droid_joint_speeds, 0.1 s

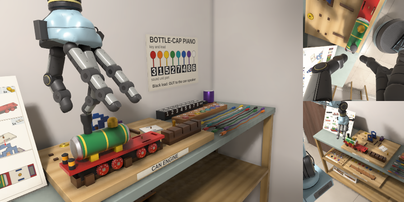R joints -64 49 -55 104 50 55 141, 656 288 208, 1 1 -100, -90 -44 -1, 35, tips 0 -30 176, 30 124 157, 0 29 178, -30 121 160. Torso joints 597. Camera 229 402 280, 80 -57 -19, -59 -81 -6

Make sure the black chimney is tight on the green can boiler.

[0.14, 0.05, 0.07, -0.06, -0.07, 0.01, -0.24, 0.75, 0.000, 0.012, -0.001, 0.000, 0.000, 0.000, 0.000, 0.000, 0.000, 0.000, 0.010, -0.008, -0.001]
